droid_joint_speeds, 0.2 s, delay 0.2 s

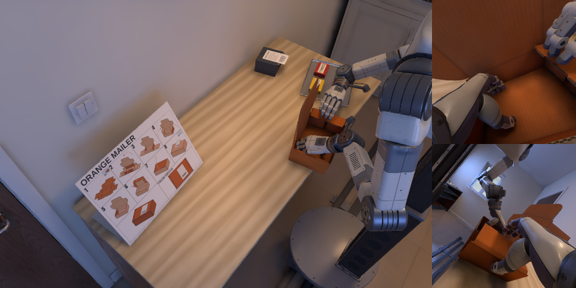R joints 6 43 -47 77 -45 71 54, 295 -139 80, -9 69 -71, -14 70 70, 80, tips 15 -1 125, 21 93 126, 4 96 125, -13 95 122, -27 94 107. L joints -20 14 -51 102 135 57 -91, 276 11 19, 10 -23 -97, -96 -28 -3, 68, tips 15 -5 124, 21 -88 125, 4 -89 125, -12 -89 121, -25 -80 110. Torso joints 938. Base. Camera 54 896 1103, 40 -48 -78, -77 -64 0

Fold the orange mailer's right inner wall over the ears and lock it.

[0.00, -0.02, -0.02, 0.07, -0.02, -0.07, 0.05, 0.20, 0.004, 0.018, 0.003, 0.000, 0.008, 0.000, 0.000, -0.003, -0.005, 0.000, -0.021, 0.000, 0.000, -0.008, 0.001, 0.00, 0.00, 0.00, 0.00, 0.00, 0.00, 0.00, 0.28, 0.000, 0.000, 0.000, 0.000, 0.000, 0.000, 0.000, 0.000, 0.000, 0.000, 0.000, 0.000, 0.000, 0.000, 0.000, 0.000, 0.000, 0.000, 0.00]
